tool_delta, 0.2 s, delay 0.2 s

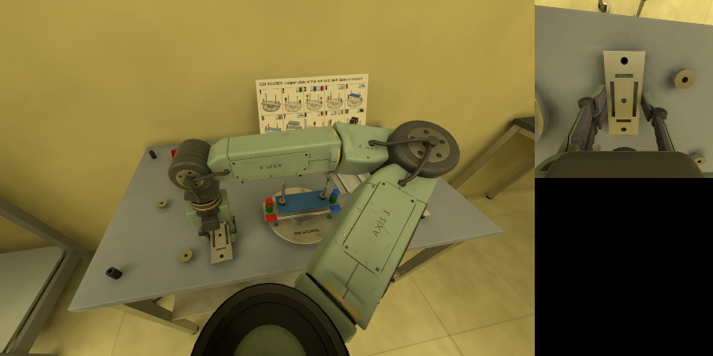R -127 456 238, 0 100 -1, -97 0 -25, 52. Base. Head 2 45. Camera 1329, 0 71 70, 100 0 0

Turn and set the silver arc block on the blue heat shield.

R500492471500500495492 B500500500
